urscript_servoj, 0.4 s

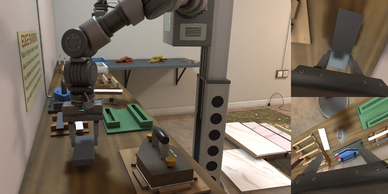R joints 137 -8 -130 104 -34 36 -158, 457 5 325, 0 0 -100, 0 100 0, 110. L joints 89 65 -124 78 -55 6 23, 453 592 40, 0 0 -100, 99 13 0, 54. Torso joints 771. Camera 315 1281 367, -6 -96 -26, -100 6 1
servoj([2.3925, -0.1358, -2.2715, 1.8076, -0.5984, 0.6245, -2.7510]) # right
rq_move(0) # right
servoj([1.5455, 1.1306, -2.1611, 1.3647, -0.9629, 0.1074, 0.4036]) # left
rq_move(129) # left
set_torso([0.771])

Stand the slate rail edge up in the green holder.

servoj([2.3927, -0.1351, -2.2715, 1.8088, -0.5982, 0.6236, -2.7508]) # right
servoj([1.7496, 1.2020, -2.1066, 1.4678, -1.2093, 0.1015, 0.3995]) # left
rq_move(152) # left
